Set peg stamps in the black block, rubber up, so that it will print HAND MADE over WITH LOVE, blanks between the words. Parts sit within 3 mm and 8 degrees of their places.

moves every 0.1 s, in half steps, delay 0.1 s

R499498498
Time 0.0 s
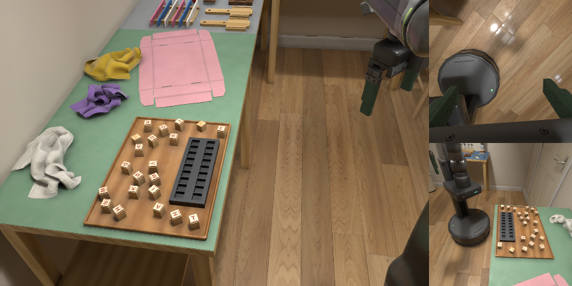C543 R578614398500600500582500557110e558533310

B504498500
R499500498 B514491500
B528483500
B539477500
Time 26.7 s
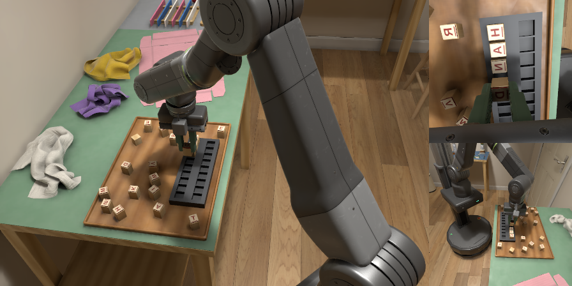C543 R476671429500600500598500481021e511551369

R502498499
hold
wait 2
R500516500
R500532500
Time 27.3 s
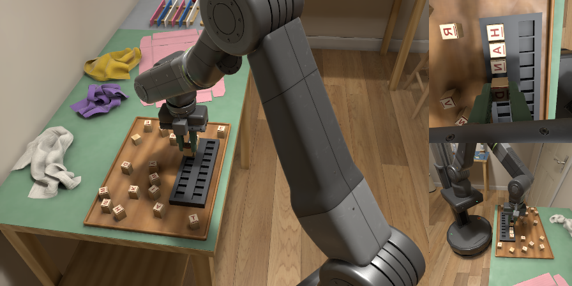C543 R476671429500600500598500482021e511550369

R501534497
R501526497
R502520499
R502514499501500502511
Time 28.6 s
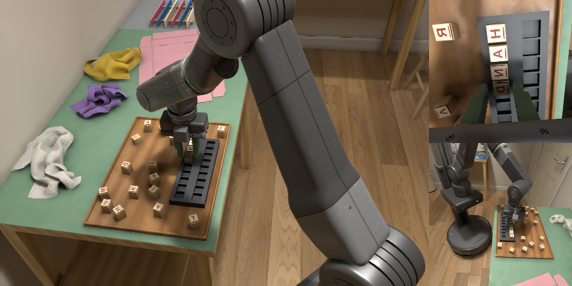C543 R475675429500600500598500482032e509552371

R426492544500452500500
R402498558500436500500
R390502566500430500500
R392506565500430500500
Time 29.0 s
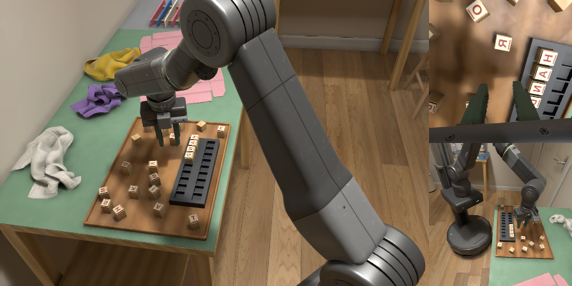C543 R460672438500600500599500517032e501560375

R407514556501438502500
R426518544501450502500
R454514528503470501500
R478506513503486501500
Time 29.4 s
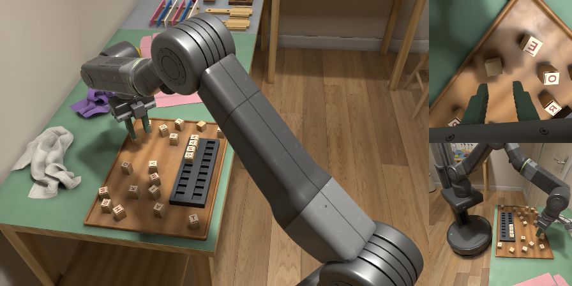C543 R439675451501600499580500559032e489577384

R496500504501494502500
hold
hold
R502498499
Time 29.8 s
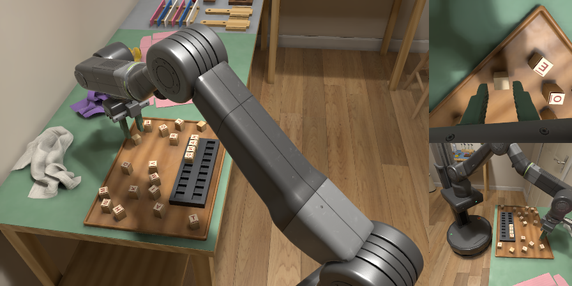C543 R436676453500600500576500565032e487580385

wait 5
R503512501
R503526501
R503528501
R502518499500500500468
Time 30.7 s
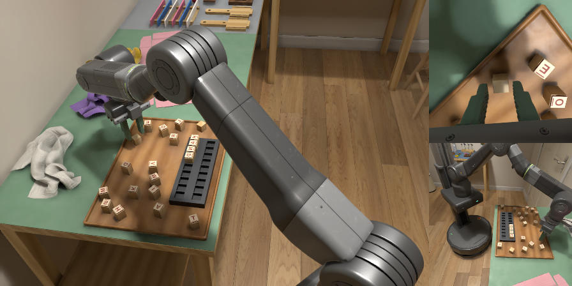C543 R436679453500600500576500565032e486581385

R504510498
R502504499
hold
hold
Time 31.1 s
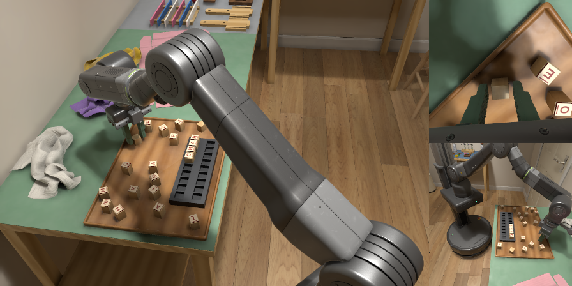C543 R436682453500600500576500565026e486583386

hold
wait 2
R502474499
R504450498500502500500
R512442492500506500500
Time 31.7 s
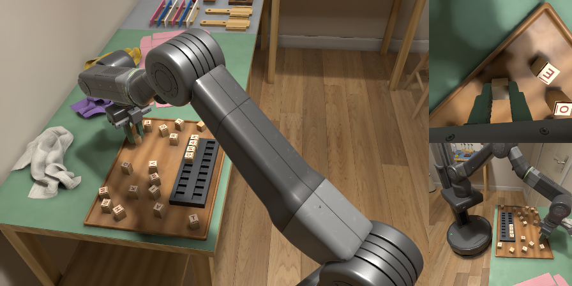C543 R436681453500600500576500565021e486582386

R522452482500514500500
R546466463500530500500
R570480447500544500500
R584490436500554500500
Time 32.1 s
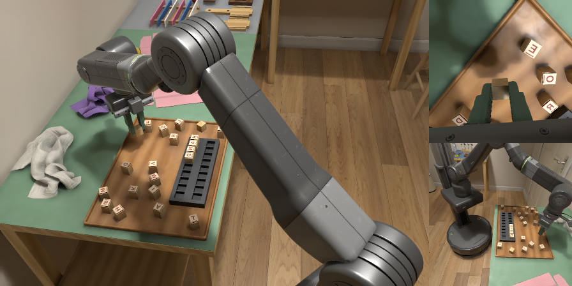C543 R442671449500600500584500555021e491572381

R590496430500558500500
R592500429500560500500
R590502430500558500500
R579506438499550498500
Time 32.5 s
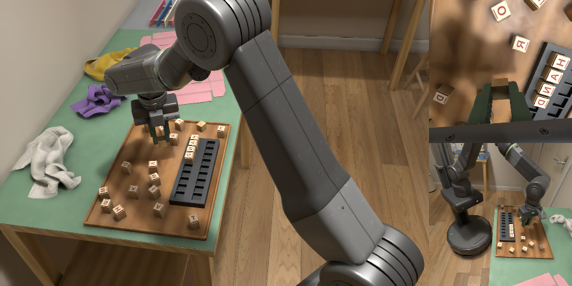C543 R463670433500600501600500509021e506553370

R563506451497540499500
R538506470498526501500
R520502486500514500500
R508500494
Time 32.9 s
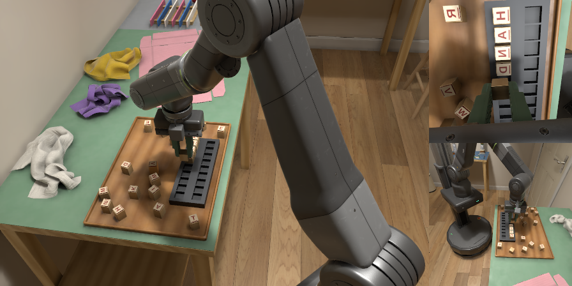C543 R474671424500600500599500484021e510549366

hold
hold
hold
R500514500
R500532500
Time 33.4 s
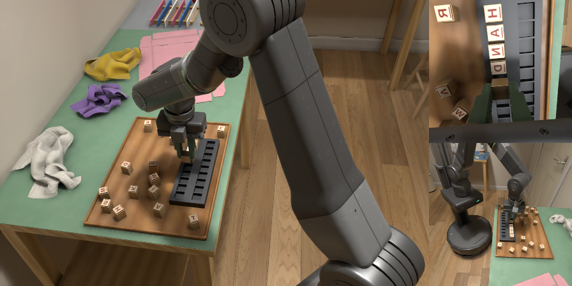C543 R475671423500600500598500482021e511549366

R502534499
R501526497
R501520497
R502514499500500500511
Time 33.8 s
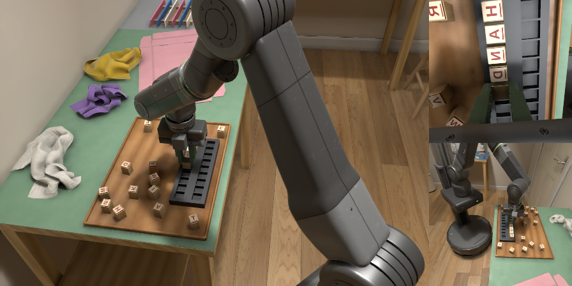C543 R475678423500600500598500482021e508552369

R502506499
R502502499
hold
hold
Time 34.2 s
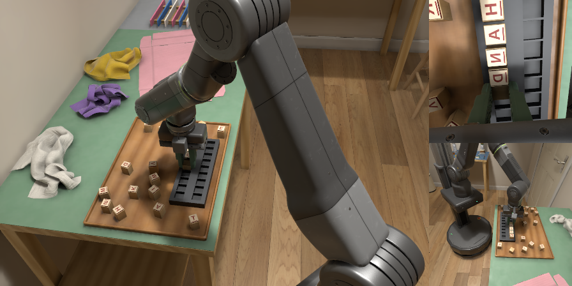C543 R475680423500600500598500482021e507553370

hold
hold
hold
R502474499
R496454497
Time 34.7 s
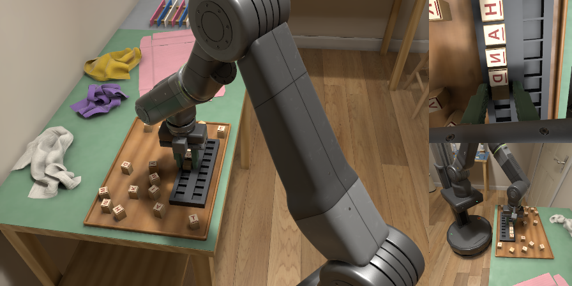C543 R475680423500600500598500482032e507553370

R479458490500494500500
R455474482500488500500
R425488471500482500500
R404496461500476500500
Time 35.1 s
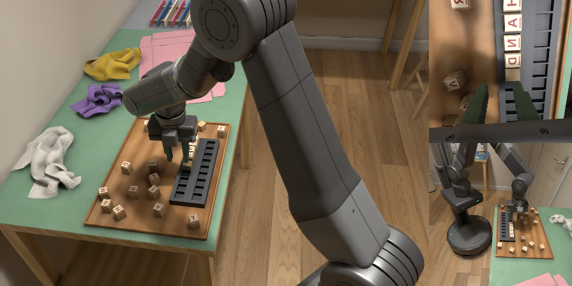C543 R465672420500600500599500490032e506551364

R393500455500472500500
R390500454500472500500
R391504456501474502500
R394510459501474502500
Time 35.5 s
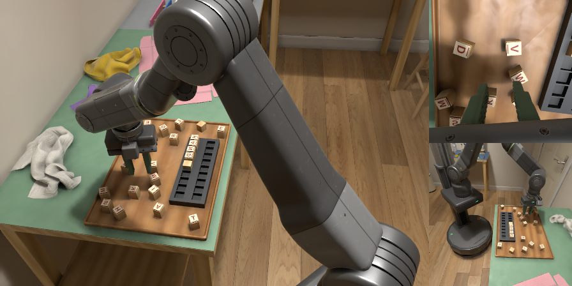C543 R444672411501600500600499508032e497555361

R408514463498476501500
R428516471498482501500
R457510481501488502500
R479504490501494502500
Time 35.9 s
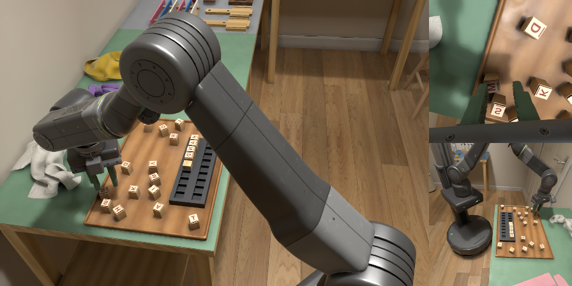C543 R425676404501600500597499524032e485563358

hold
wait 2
R502498499
R502500499
R502512499
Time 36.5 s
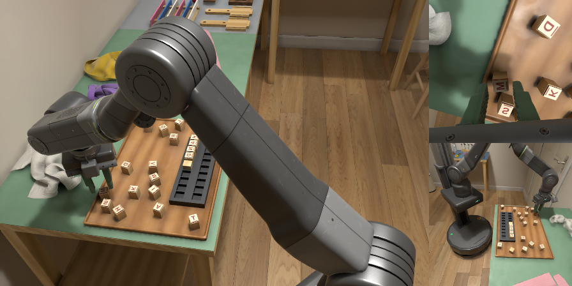C543 R423676403500600500597500525032e483564357

R504524500
R504524500
R503516501500500500468
R502508499
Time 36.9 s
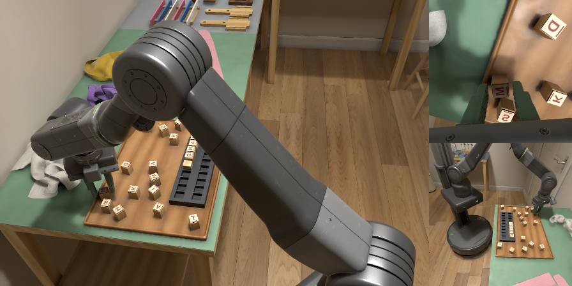C543 R424680403500600500597500525032e482566358

R502504499
hold
hold
hold
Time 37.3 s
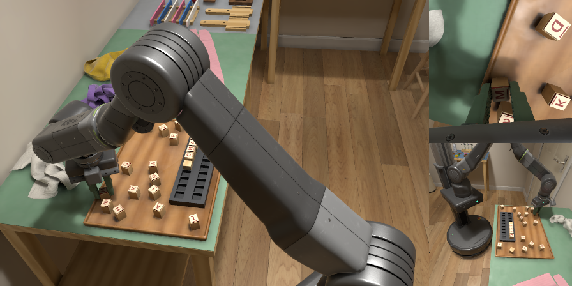C543 R423682403500600500597500525021e481566358

hold
hold
R503472501
R504448500
R514442502500502500500
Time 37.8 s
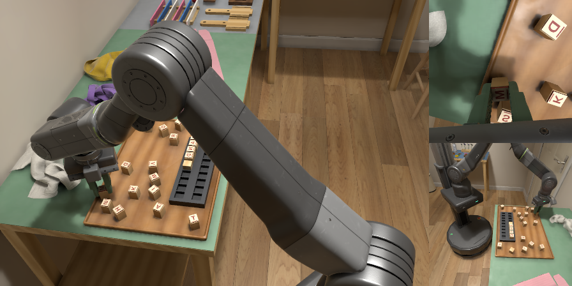C543 R423678403500600500597500525021e482565358

R530454507500506500500
R560468517500514500500
R590480524500522500500
R611490529500528500500
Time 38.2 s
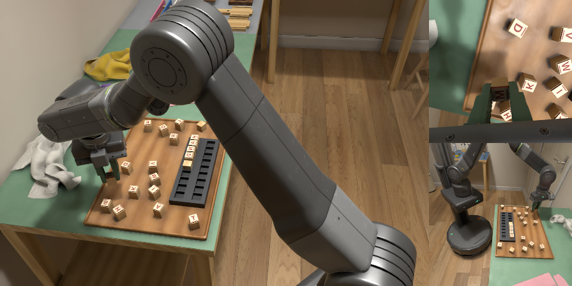C543 R433670406500600500598500518021e489559357

R619498532500530500500
R621502531500530500500
R616502531500530500500
R600504526500526500500
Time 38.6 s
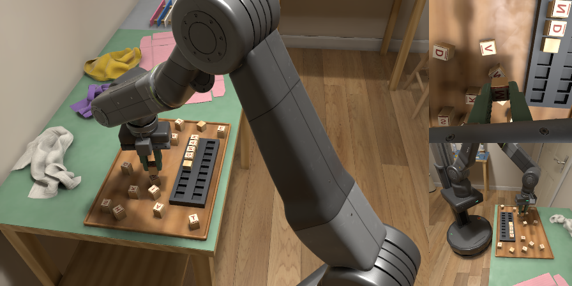C543 R458669413500600500600500495021e503550360

R581506520499520498500
R553506512501512497500
R526502507502506499500
hold
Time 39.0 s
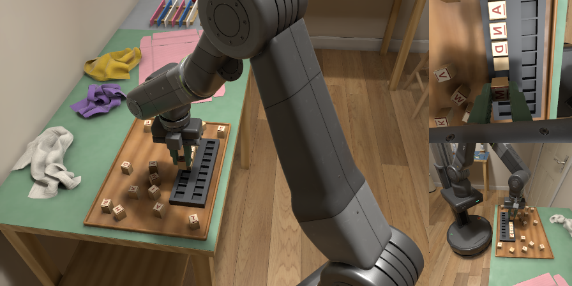C543 R473671417500600500598500482021e510547362

R504498498
hold
hold
R502516499
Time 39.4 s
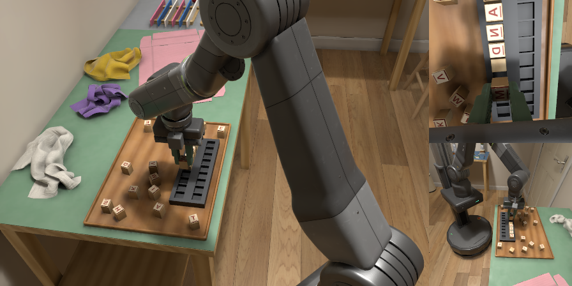C543 R474671417500600500598500482021e511547362

R502534499
R502536499
R501526497
R501518497
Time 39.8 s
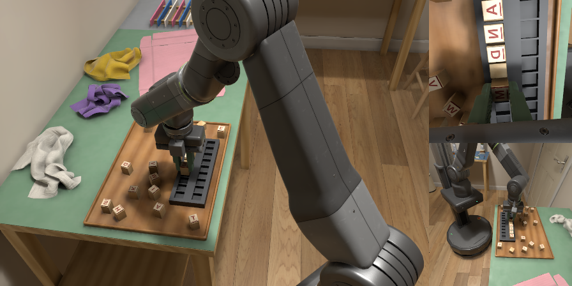C543 R474677417500600500598500482021e508550365

R500514500500500500511
hold
hold
R502498499
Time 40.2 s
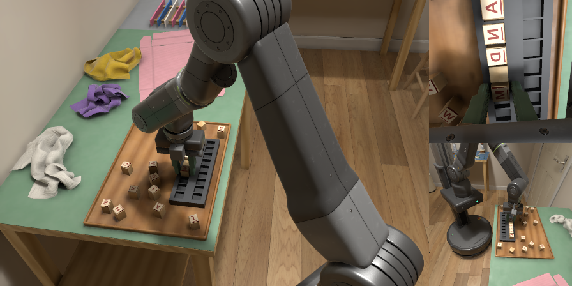C543 R474680417500600500598500482032e506551366

hold
hold
R501476497
R500454496500496500500
R494458483500478500500
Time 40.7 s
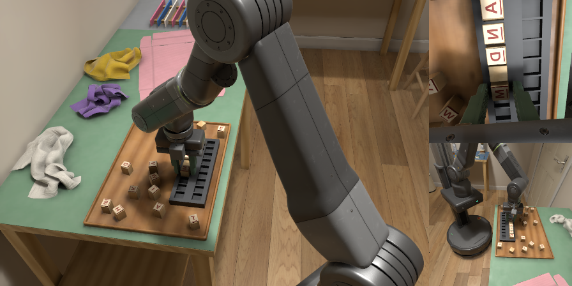C543 R474678417500600500598500482032e507550365

R484476468500456500500
R473490446500428500500
R464496428500406500500
R462500420500394500500
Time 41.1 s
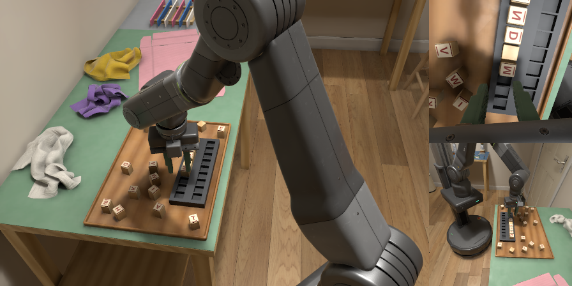C543 R470672410500600500599500515032e509547359

R461502421500394500500
R466506432498408501500
R473510446498426501500
R486508467500452500500
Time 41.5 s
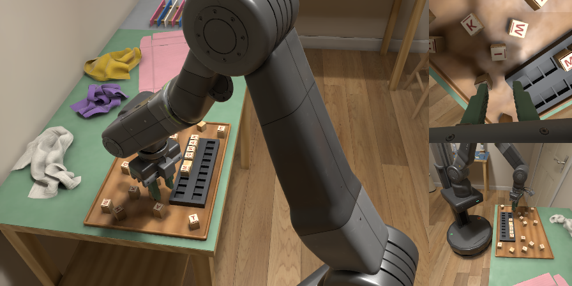C543 R461673394500600501561500579032e506545350

R496502482500476500500
R499500494
hold
R502498499
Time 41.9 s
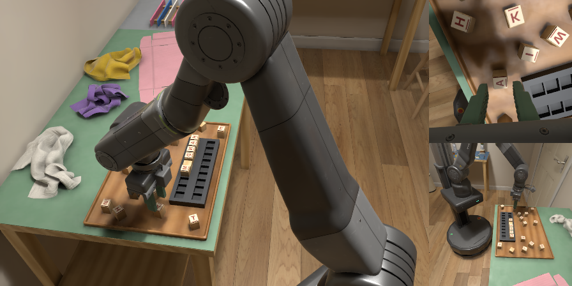C543 R459674389500600500541500591032e505546348

hold
R502500499
R502514499
R503526501
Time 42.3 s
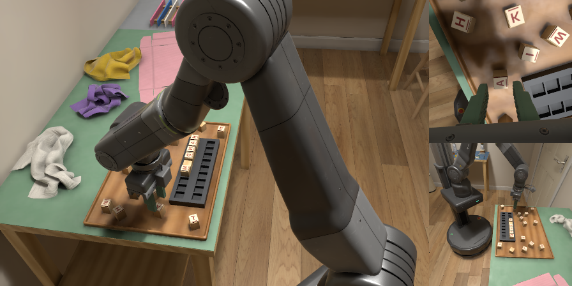C543 R459674389500600500541500591032e504546348

R503528501
R502526499
R502518499
R502508499500500500468
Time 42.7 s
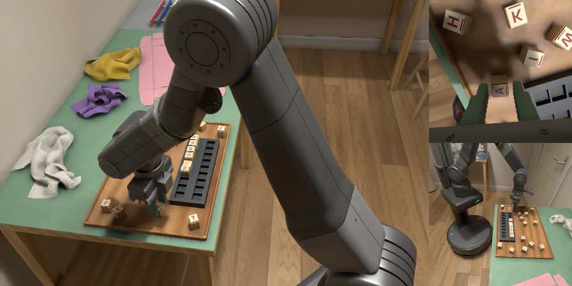C543 R459680389500600500541500591032e501548350

R502504499
R502502499
hold
hold
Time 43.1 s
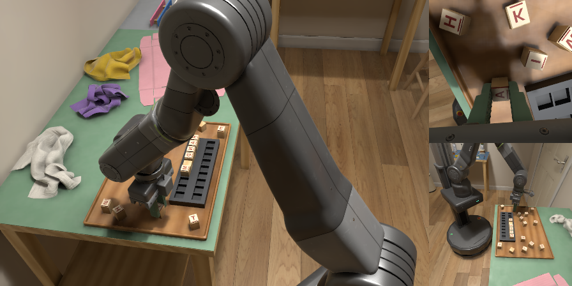C543 R459682389500600500541500591021e500549351

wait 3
R502474499
R503450501500502500500
R506444504500508500500
R510452511500520500500
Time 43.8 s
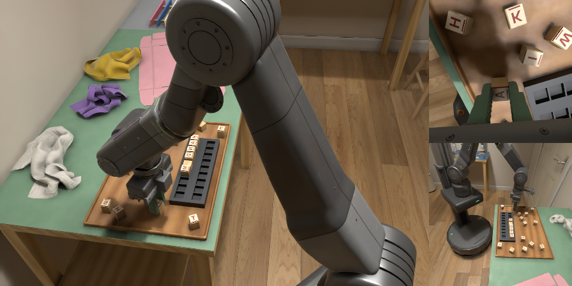C543 R459676389500600500542500591021e503547349

R517466525500544500500
R524482539500566500500
R531492549500582500500
R533496553500590500500
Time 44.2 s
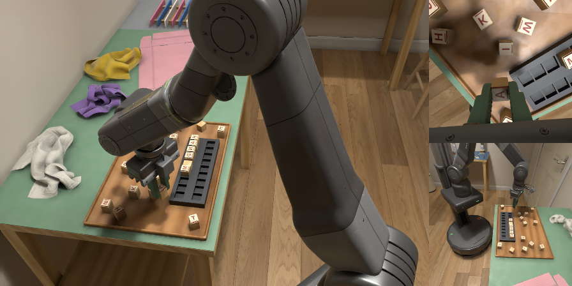C543 R462669394500600500568500573021e509544350

R535500552500590500500
R534504550500588500500
R529506544502576499500
R521506534502560499500
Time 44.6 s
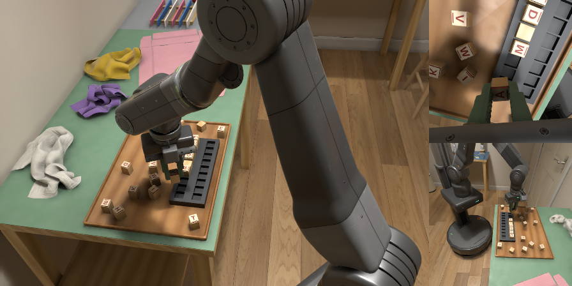C543 R470669406500600499599500514021e511545356

R514504520501538502500
R509502509501520502500
hold
hold
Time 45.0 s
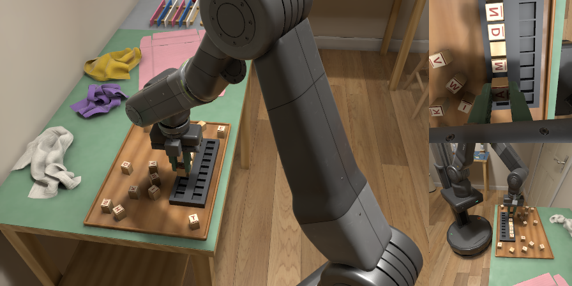C543 R473671411500600500598500482021e511546359

hold
R502498499
R502502499
R502516499
R502530499
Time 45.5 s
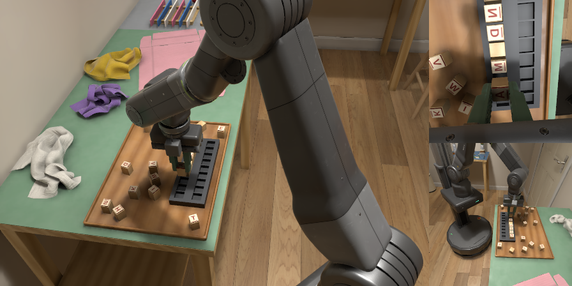C543 R473671412500600500598500482021e511546359

R502532499
R502528499
R501520497
R501514497500500500511
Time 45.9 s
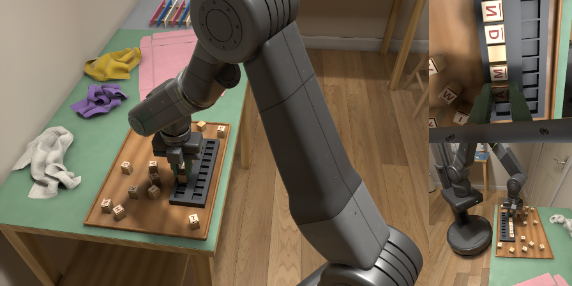C543 R473677412500600500598500482021e508549362

R502506499
hold
R502498499
hold
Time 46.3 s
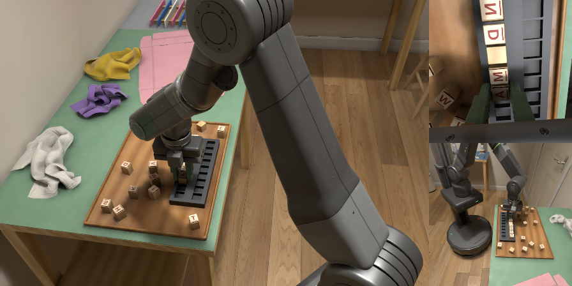C543 R473679412500600500598500482032e507550363

hold
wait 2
R502476499
R498456501500502500500
R480460505500504500500
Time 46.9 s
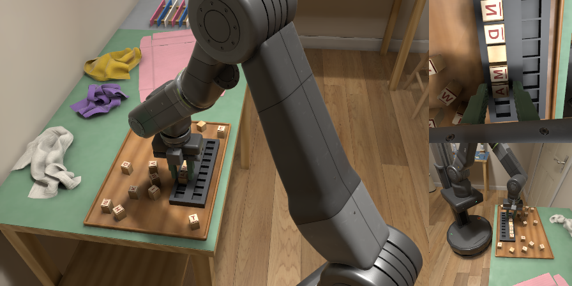C543 R473676412500600500598500482032e508549362

R455478513500506500500
R427492523500512500500
R404498532500516500500
R394502535500516500500
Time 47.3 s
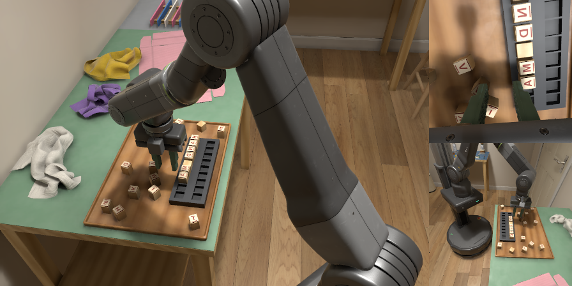C543 R460672416500600500597500475032e505550362

R396506534500516500500
R410514530501516502500
R428518525501512502500
R456514515501506502500
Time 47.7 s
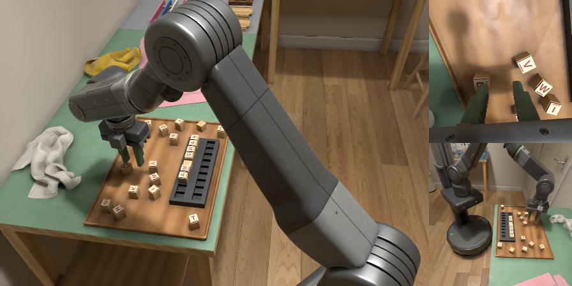C543 R439674423501600500593499463032e492561367

R479506508501504502500
R495500503
hold
hold
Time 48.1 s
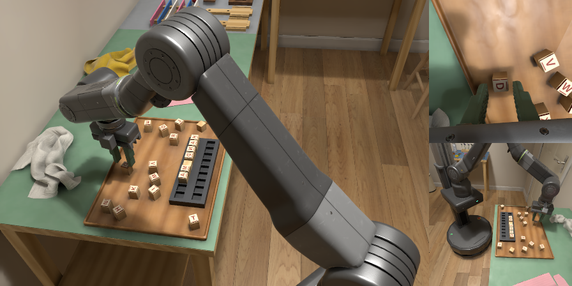C543 R434676425500600500592500461032e488566369

R502498499
R502500499
R502512499
R503522501
R503524501
R504518498500500500468
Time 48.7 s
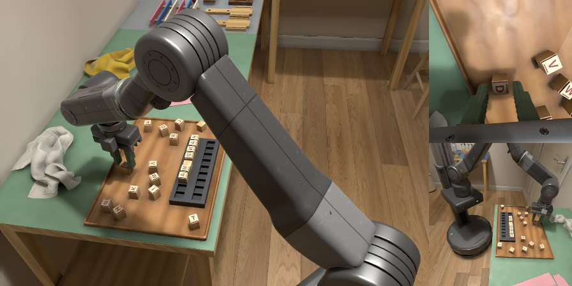C543 R434679425500600500592500461032e487567369

R502510499
hold
R502500499
hold
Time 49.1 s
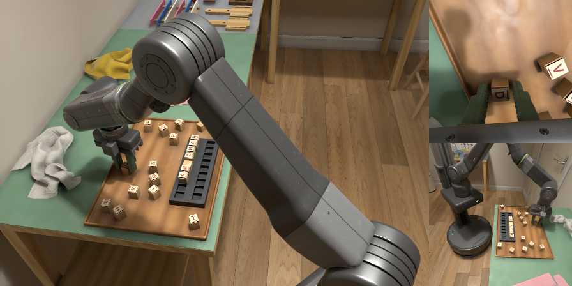C543 R434682425500600500592500461021e486569370

hold
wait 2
R502474499
R504448498
R514442493500498500500
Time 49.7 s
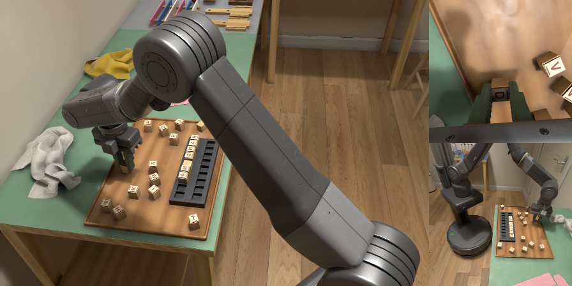C543 R434678425500600500592500461021e486568369

R530452485500496500500
R560466472500490500500
R592480456500484500500
R611492444500482500500
